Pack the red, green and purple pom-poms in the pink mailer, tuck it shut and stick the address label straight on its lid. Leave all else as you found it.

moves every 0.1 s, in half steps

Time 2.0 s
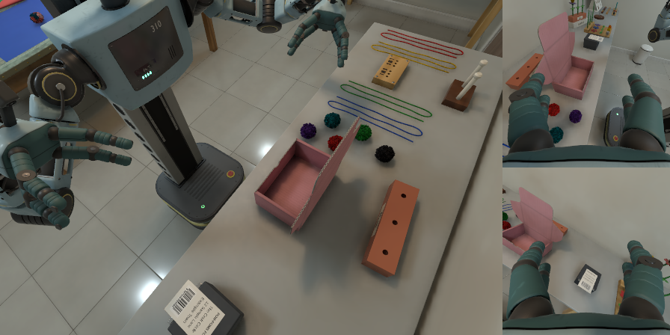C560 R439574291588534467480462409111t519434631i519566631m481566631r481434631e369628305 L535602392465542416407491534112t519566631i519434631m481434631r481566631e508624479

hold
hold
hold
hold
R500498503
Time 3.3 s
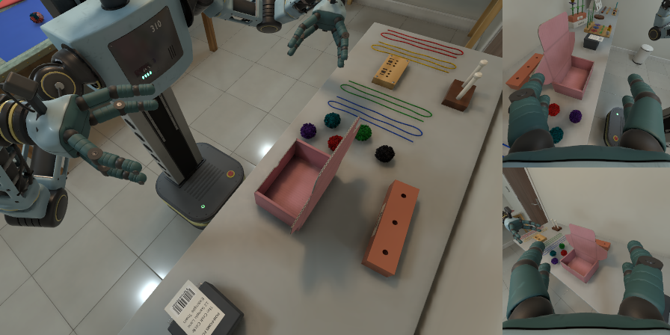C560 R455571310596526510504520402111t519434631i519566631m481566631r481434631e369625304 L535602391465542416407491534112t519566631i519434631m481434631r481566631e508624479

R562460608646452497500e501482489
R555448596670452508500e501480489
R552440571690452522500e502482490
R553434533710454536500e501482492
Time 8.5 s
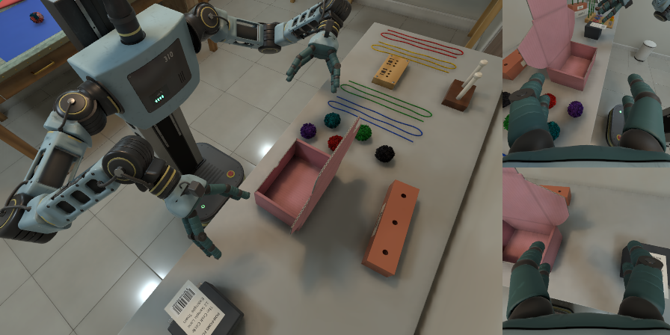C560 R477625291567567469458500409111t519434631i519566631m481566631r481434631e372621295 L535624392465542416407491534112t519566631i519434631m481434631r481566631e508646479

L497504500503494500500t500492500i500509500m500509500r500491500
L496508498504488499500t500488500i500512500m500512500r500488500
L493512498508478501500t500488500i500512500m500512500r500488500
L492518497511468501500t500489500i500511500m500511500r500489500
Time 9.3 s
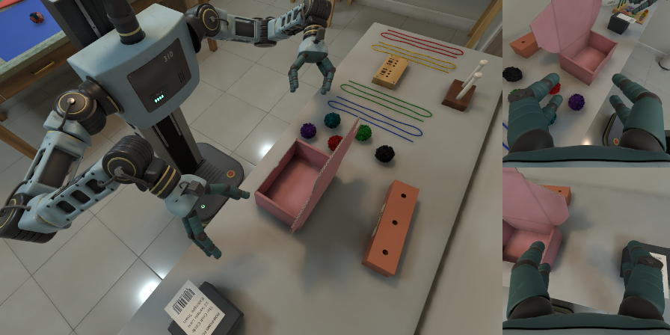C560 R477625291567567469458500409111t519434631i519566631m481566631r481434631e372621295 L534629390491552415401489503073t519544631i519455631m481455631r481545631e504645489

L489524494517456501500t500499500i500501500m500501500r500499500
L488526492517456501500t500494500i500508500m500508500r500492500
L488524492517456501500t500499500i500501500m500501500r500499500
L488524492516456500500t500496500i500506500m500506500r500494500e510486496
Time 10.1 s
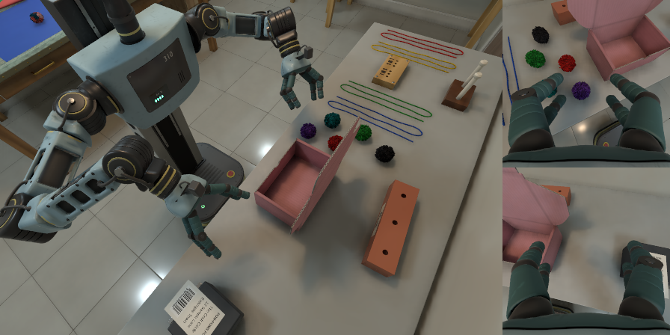C560 R477625291567567469458500409111t519434631i519566631m481566631r481434631e372621295 L531639388532568434413493451065t519541631i519460632m481460632r481540632e506641489

L491524492516456500500
L491522492516460500500
L492516494513468499500
L493512495508476501500
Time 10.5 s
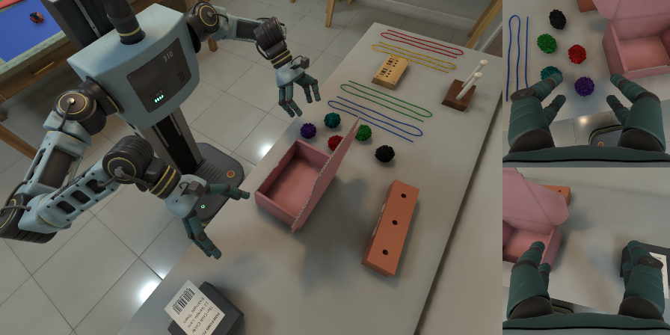C560 R477626291567567469458500409111t519434631i519566631m481566631r481434631e372621295 L530643386546573450428498431066t519541631i519459632m481459632r481540632e510642479

L496506498506486500500
hold
hold
hold
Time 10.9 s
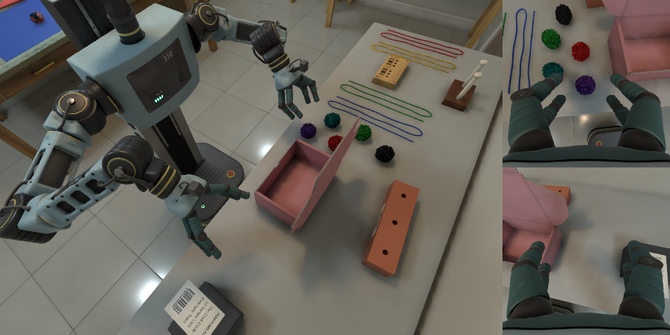C560 R477626291568567469458500409111t519434631i519566631m481566631r481434631e372621295 L530644386549574455432500427066t519541631i519459632m481459632r481540632e511643476

hold
hold
hold
L497498503
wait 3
L502510499
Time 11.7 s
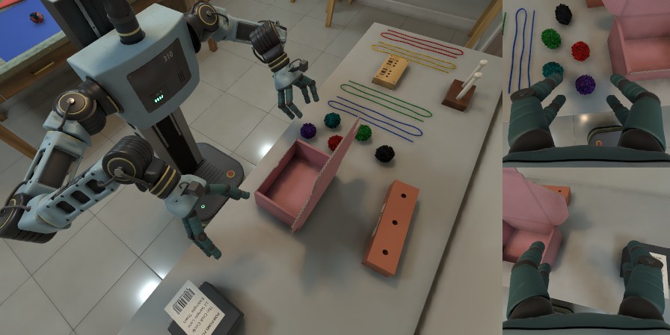C560 R477626291568567469458500409111t519434631i519566631m481566631r481434631e372621295 L530644386549574455432500427066t519541631i519459632m481459632r481540632e511643476

L506524495
L512546489
L518562484
L520572483
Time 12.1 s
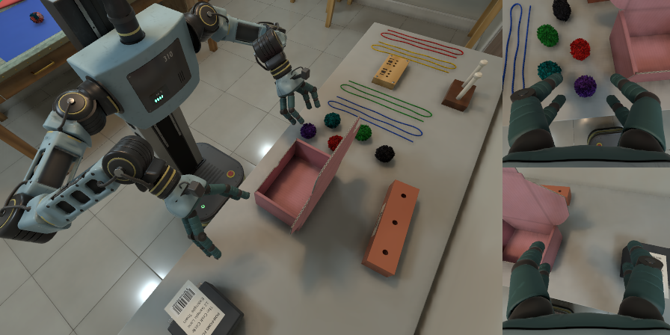C560 R477626291568567469458500409111t519434631i519566631m481566631r481434631e372621295 L532650384549575455432500427066t519541631i519459632m481459632r481540632e510645477

L520572483
L517566485
L514554488
L509538492
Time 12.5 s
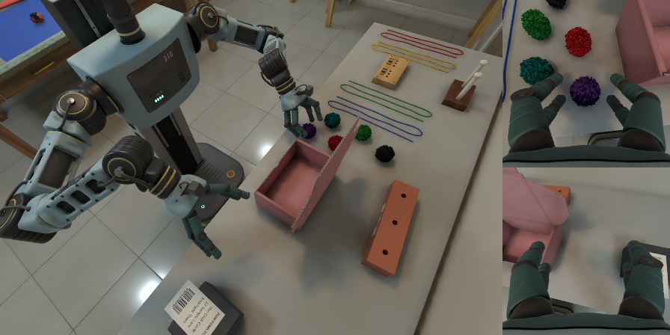C560 R477626291567567469458500409111t519434631i519566631m481566631r481434631e372621295 L535662381549575455432500427066t519541631i519459632m481459632r481540632e507648478

L505526496
hold
hold
hold
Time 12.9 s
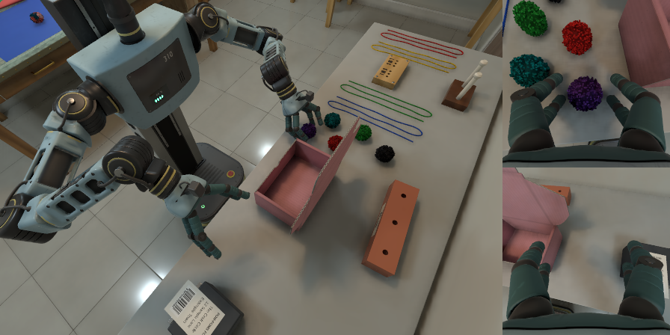C560 R477626291568567469458500409111t519434631i519566631m481566631r481434631e372621295 L536666381549574455432500427066t519541631i519459632m481459632r481540632e507649478

hold
Lt500489500i500511500m500511500r500489500
hold
Lt500488499i500511499m500511499r500489499
Lt500488499i500512499m500512499r500488499
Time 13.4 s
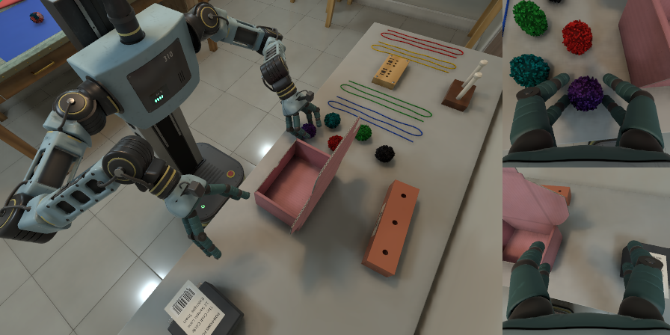C560 R477626291568567469458500409111t519434631i519566631m481566631r481434631e372621295 L536665381549574455432500427043t519529631i519470631m481470631r481530631e507649478

Lt500496499i500506499m500506499r500494499
Lt500497500i500504500m500504500r500496500
hold
Lt500495500i500506499m500507499r500493499
Lt500499500i500502500m500502500r500498500
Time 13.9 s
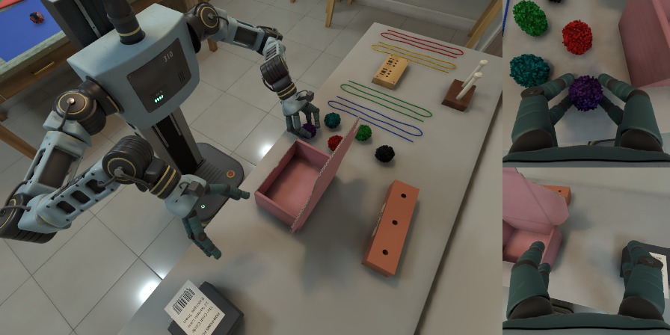C560 R477626291568567469458500409111t519434631i519566631m481566631r481434631e372621295 L536665381549574455432500427029t519523631i519477631m481476631r481524631e507649478

Lt500496499i500507498m500508498r500492498
Lt500499500i500501500m500502500r500498500
Lt500496499i500506498m500507498r500493498
Lt500494499i500508498m500509498r500491498
hold
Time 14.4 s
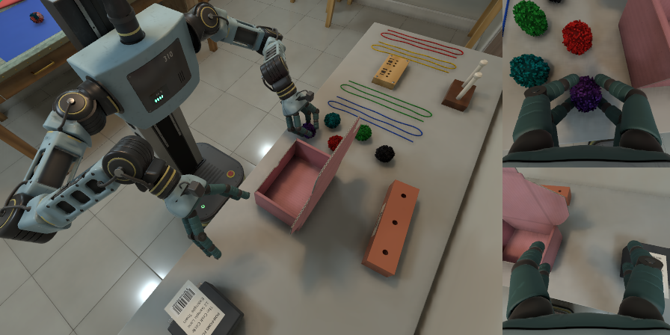C560 R477626291568567469458500409111t519434631i519566631m481566631r481434631e372621295 L536665381549574455432500427018t519518630i519484629m481482630r481518630e507649478

L498496501t500497500i500504500m500505499r500495499
L495488504i500501501r500497500
L491472502i500499501m500501500r500499500
L490452498t500500501i500499501m500500501e508498479
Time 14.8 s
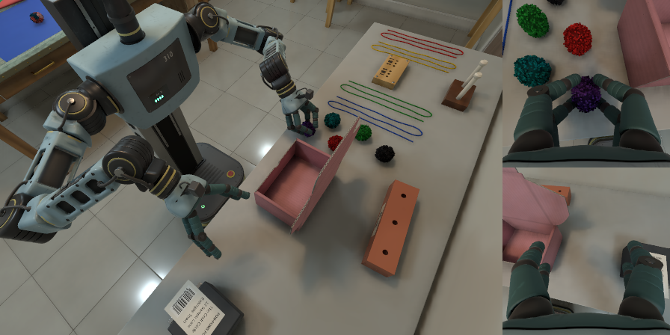C560 R477626291567567469458500409111t519434631i519566631m481566631r481434631e372621295 L536664381549574455432500427016t519517630i519485630m481483630r481517630e507648478

L490434482i500499501r500500501
L491422460501500502500
L491418436501502502500m500501500r500499500
L490422416503502503500e533466383
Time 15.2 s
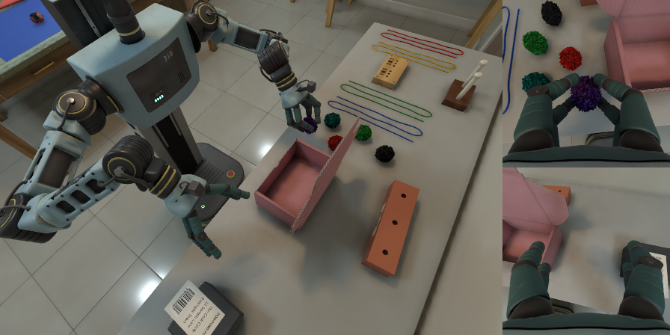C560 R477626291567567469458500409111t519434631i519566631m481566631r481434631e372620295 L534650373548575455432500427018t519517631i519483631m481481631r481519631e511647467

L485432401e530450383
L480444392503502503500e526436387
L478460387e511442389
L474476382501504502500
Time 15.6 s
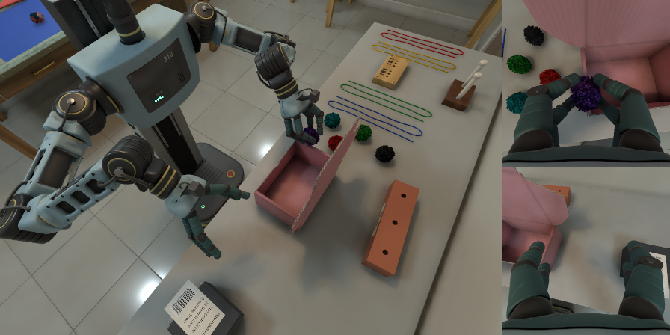C560 R477626291567567469458500409111t519434631i519566631m481566631r481434631e372621295 L531641354546577456431500428018t519517631i519483631m481481631r481519631e515637447

L472490381501504502500i500499500
L471500379
L471508382501502502500r500499500
L470512388i500501500
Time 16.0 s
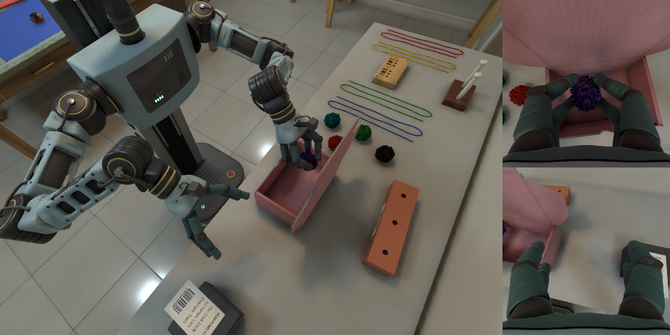C560 R477626291567567469458500409111t519434631i519566631m481566631r481434631e372621295 L526641333545579457430501429019t519517631i519482631m481481631r481519631e511631428

L474514403498502501500i500501500
L481512426
L489508454
L494504478
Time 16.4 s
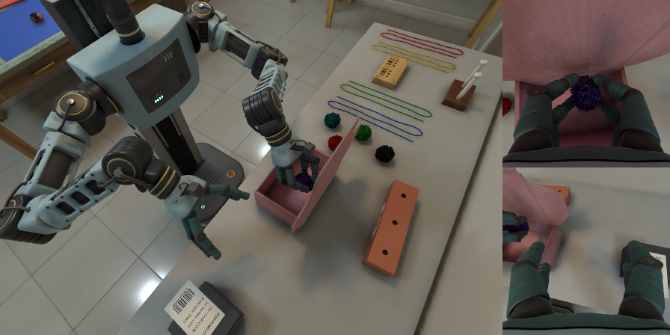C560 R477626291567567469458500409111t519434631i519566631m481566631r481434631e372621295 L523643321544579457430500429019t519517631i519482631m481481631r481519631e505628416

L498502494
hold
hold
hold
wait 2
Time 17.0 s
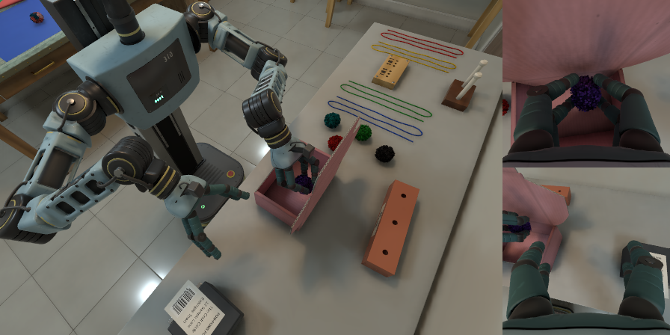C560 R477626291568567469458500409111t519434631i519566631m481566631r481434631e372621295 L523643320544578456429500429019t519517631i519482631m481481631r481519631e505628416

hold
L501498504
hold
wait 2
L500510503
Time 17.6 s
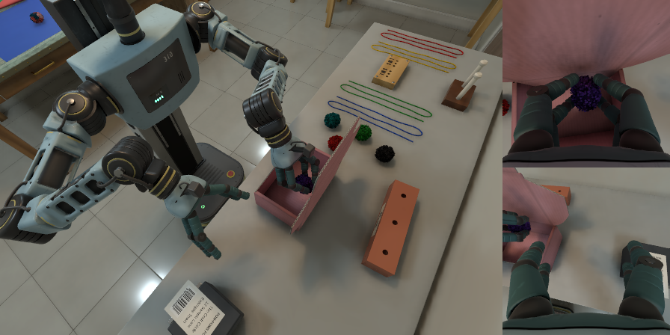C560 R477626291568567469458500409111t519434631i519566631m481566631r481434631e372621295 L523643320544578456429500429019t519517631i519482631m481481631r481519631e505628416

L500522503
L500544503
L500560503
L500572503
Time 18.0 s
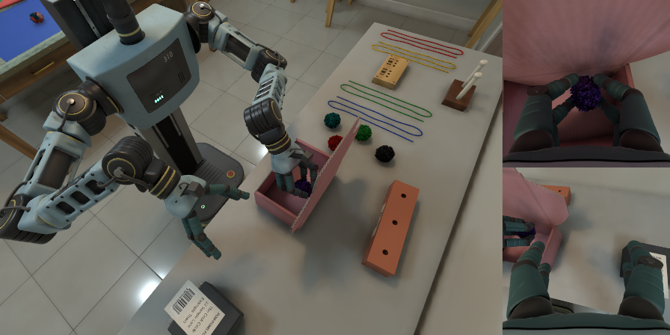C560 R477626291568567469458500409111t519434631i519566631m481566631r481434631e372621295 L523651320544578456430500429019t519517631i519482631m481481631r481519631e505631417

L500574503e501524513
L498564504e505512512
L498554504e504508507
L498536504
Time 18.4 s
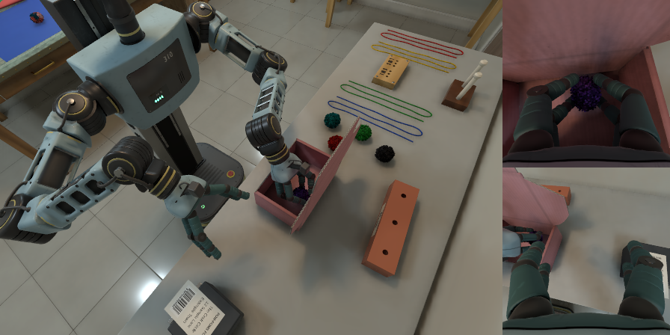C560 R477626291568567469458500409111t519434631i519566631m481566631r481434631e372621295 L523663320544578456430500429019t519517631i519482631m481481631r481519631e505634419

L500524503
hold
hold
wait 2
Lt500502500i500499500m500499500r500500499
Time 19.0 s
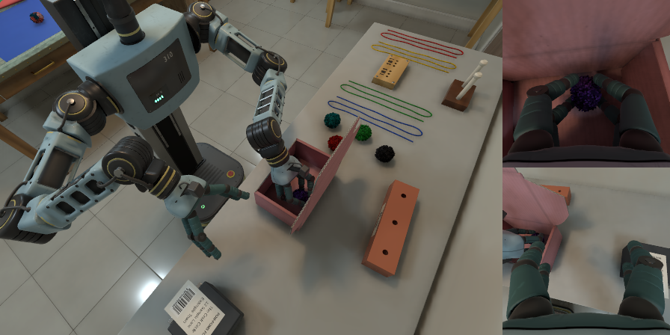C560 R477626291568567469458500409111t519434631i519566631m481566631r481434631e372621295 L523665320544578456430500429019t519517631i519482631m481481631r481519631e505635420

Lt500508500i500492500m500493500r500506500
Lt500515500i500485500m500486500r500513500
Lt500515500i500484500m500486500r500514500
Lm500488500r500512500
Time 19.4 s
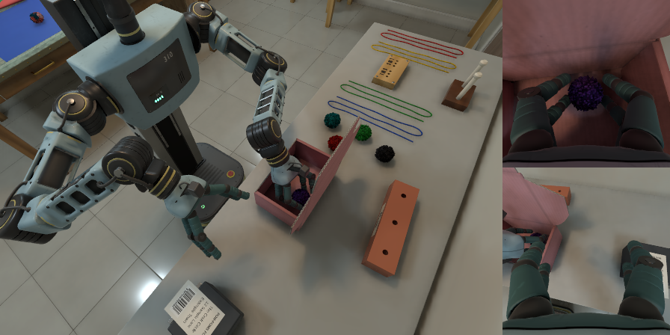C560 R477626291568567469458500409111t519434631i519566631m481566631r481434631e372621295 L523665320544578456429500429047t519532631i519469631m481468631r481531631e505635420

Lt500505500m500494500r500506500
Lm500498500
hold
L500494503
L500482503
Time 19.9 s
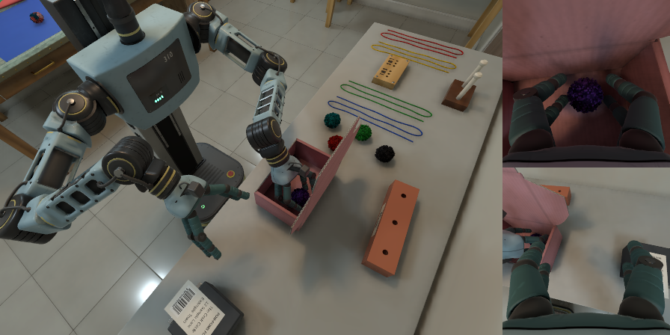C560 R477626291568567469458500409111t519434631i519566631m481566631r481434631e372621295 L523664320544578456429500429054t519535631i519465631m481465631r481535631e505635420

L502462511
L505440524500502500500
L514426543499504498500
L525418568497506497500
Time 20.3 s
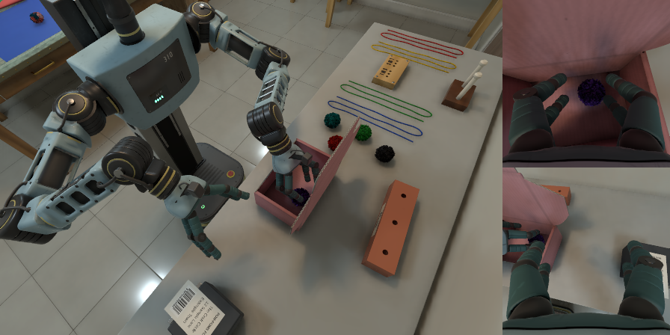C560 R477626291568567469458500409111t519434631i519566631m481566631r481434631e372621295 L524656323544578456429500430054t519535631i519465631m481465631r481535631e508632422

L537422587496508495500
L546432604493510495500
L552446611493510495500
L559462616493510495500e529506615
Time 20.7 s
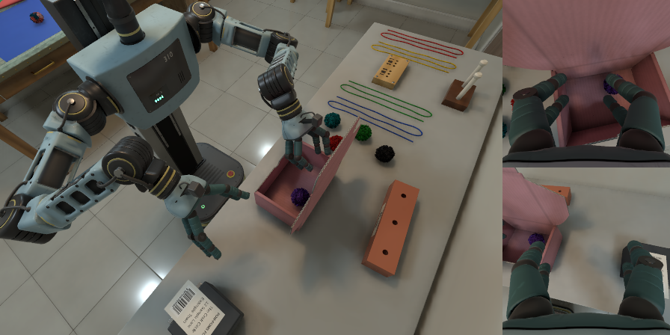C560 R477626291568567469458500409111t519434631i519566631m481566631r481434631e372621295 L531644339543575450425499434054t519535631i519465631m481465631r481535631e516630438

L565478619495510494500
L569490621495512494500
L567502619495510494500
L566510615495510494500
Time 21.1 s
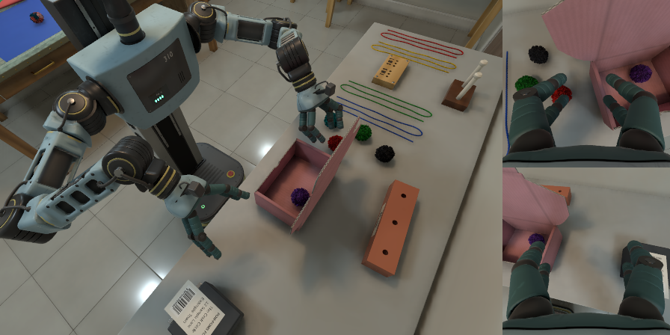C560 R477626291568567469458500409111t519434631i519566631m481566631r481434631e372621295 L544642361542571444420500440054t519535631i519465631m481465631r481535631e518631460

L555512598496508495500
L543512577497506497500
L527508548
R497500500
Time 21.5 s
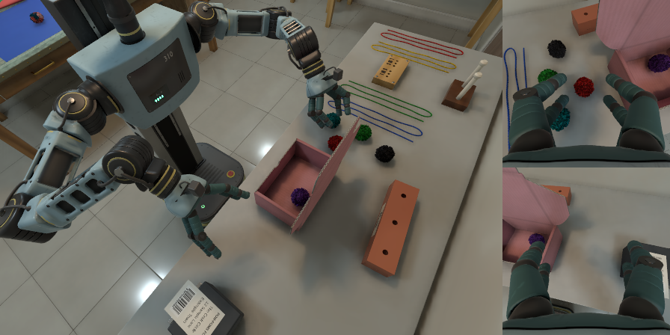C560 R477626291568567469458500409111t519434631i519566631m481566631r481434631e372621295 L551643374541569441418500442054t519535631i519465631m481465631r481535631e515630477

hold
hold
hold
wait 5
L500510497t500506500i500494500m500494500r500506500
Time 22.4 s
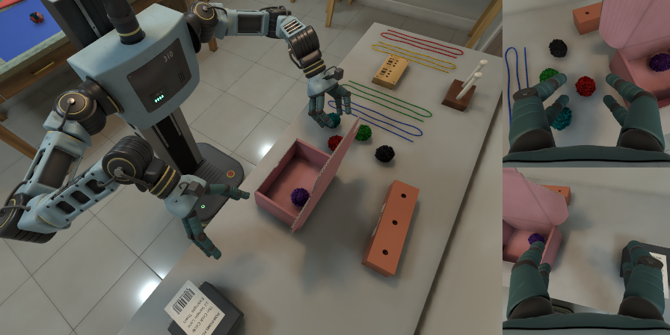C560 R477626291567567469458500409111t519434631i519566631m481566631r481434631e372621295 L551644374541570441418500442054t519535631i519465631m481465631r481535631e515630478

L503522492
L510544484
L516562478
L517572474
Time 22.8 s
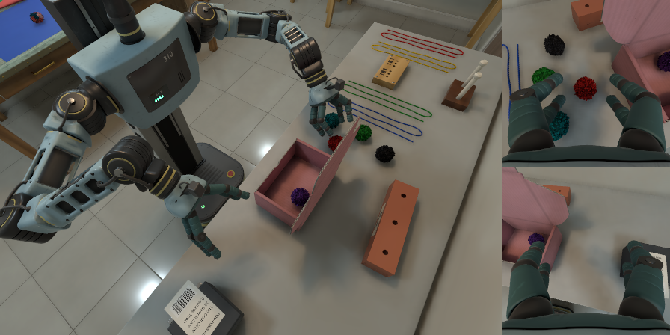C560 R477626291567567469458500409111t519434631i519566631m481566631r481434631e372621295 L554652371541570441418500442065t519541631i519460631m481459631r481541631e515633476

L519574476
L514566480
L511556485
L506540489
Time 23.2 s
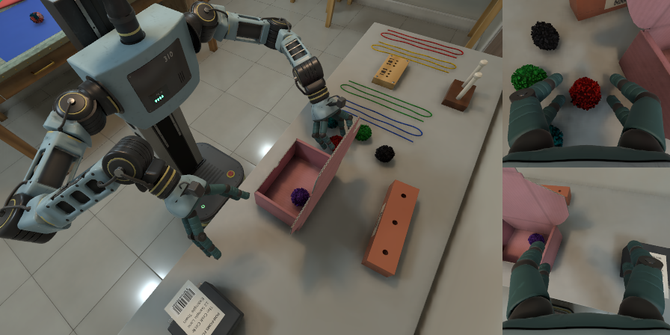C560 R477626291567567469458500409111t519434631i519566631m481566631r481434631e372621295 L556662367541570441418500442065t519541631i519459631m481459631r481541631e514637473

L505526493
L502512496
hold
hold
hold
